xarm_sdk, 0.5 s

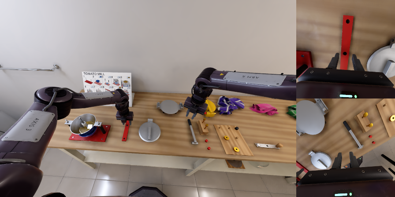R 540 -224 201, 0 0 -100, -50 -87 0, 24. L 554 197 42, 0 0 -100, 1 -100 0, 42. Base. Head 4 45. Camera 139 6 734, 71 5 -71, 7 -100 0
right.set_servo_cartesian([540.1, -224.2, 200.7, -179.9, 0.3, -29.9])
right.set_gripper_position(186)
left.set_servo_cartesian([554.4, 196.9, 42.2, -179.9, -0.1, 0.7])
left.set_gripper_position(321)
base.move(0.0, 0.0, 0.0)
head.move(4.3, 44.7)

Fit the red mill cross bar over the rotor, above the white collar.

right.set_servo_cartesian([540.3, -224.3, 200.5, -180.0, 0.3, -29.9])
left.set_servo_cartesian([555.1, 198.8, 42.4, -180.0, -0.1, 0.7])
base.move(0.0, -0.1, 0.0)
